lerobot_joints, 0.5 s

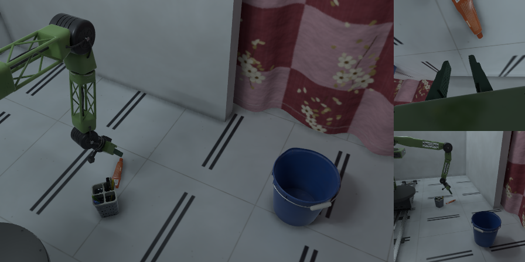R joints 0 94 103 19 -46 -16, 763 -60 158, 45 -23 -86, 8 97 -22, 40. Torso joints 538. Base. Camera -118 -910 1615, 60 29 -74, 43 -90 0
{"j1.pos": 0.3, "j2.pos": 94.3, "j3.pos": 102.5, "j4.pos": 18.8, "j5.pos": -45.8, "j6.pos": -15.6, "grip.pos": 39, "t1.pos": 538.2, "forward.pos": 0.0, "left.pos": 0.0, "turn_left.pos": 0.0}

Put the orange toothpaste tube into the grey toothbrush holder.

{"j1.pos": 1.7, "j2.pos": 93.8, "j3.pos": 97.9, "j4.pos": 13.3, "j5.pos": -31.0, "j6.pos": 17.6, "grip.pos": 41, "t1.pos": 538.2, "forward.pos": 0.0, "left.pos": 0.0, "turn_left.pos": 0.0}
